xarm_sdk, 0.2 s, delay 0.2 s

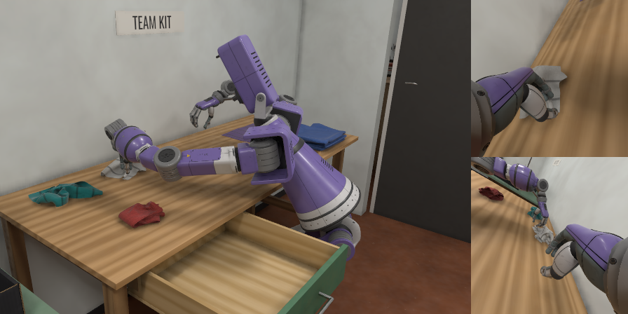R 454 -297 968, 20 17 -97, 72 64 26, 31, tips 15 24 124, 21 70 125, 4 70 125, -12 70 122. L 672 8 847, -1 0 -100, -32 95 0, 26, tips 15 -26 124, 21 -67 125, 4 -68 125, -12 -68 122. Base. Camera -69 1446 1491, 19 -92 -35, -98 -21 3
right.set_servo_cartesian([454.4, -297.1, 968.2, 164.9, 0.1, 131.5])
right.set_gripper_position(278)
right.move_thumb(15.3, 23.6, 124.0)
right.move_index(20.9, 69.7, 125.3)
right.move_middle(4.3, 70.4, 125.0)
right.move_ring(-12.5, 70.2, 121.8)
left.set_servo_cartesian([672.5, 8.2, 846.6, 179.8, -0.4, -161.1])
left.set_gripper_position(233)
left.move_thumb(15.3, -26.2, 123.8)
left.move_index(21.0, -67.1, 125.5)
left.move_middle(4.2, -67.9, 125.1)
left.move_ring(-12.4, -67.9, 121.5)
base.move(0.0, 0.0, 0.0)

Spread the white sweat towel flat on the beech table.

right.set_servo_cartesian([454.3, -296.8, 968.1, 164.9, 0.1, 131.5])
right.set_gripper_position(279)
right.move_thumb(15.2, 23.7, 124.1)
right.move_middle(4.3, 70.2, 125.0)
right.move_ring(-12.5, 70.4, 121.9)
left.set_servo_cartesian([674.3, 9.0, 822.0, 180.0, 0.0, -161.1])
left.set_gripper_position(234)
left.move_thumb(15.4, -26.1, 123.9)
left.move_index(21.0, -67.7, 125.0)
left.move_ring(-12.4, -67.8, 121.6)
base.move(-0.1, -0.1, 0.0)
